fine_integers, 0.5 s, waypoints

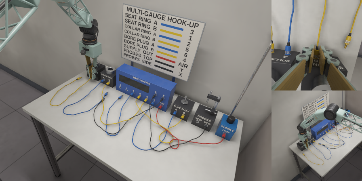R 951 365 52, -1 0 -100, 0 100 0, 13. Base. Camera 193 -384 754, 70 37 -62, 52 -85 8
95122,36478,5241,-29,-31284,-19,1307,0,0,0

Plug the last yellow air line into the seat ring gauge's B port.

95118,36468,5236,-67,-31376,63,2807,-85,0,3
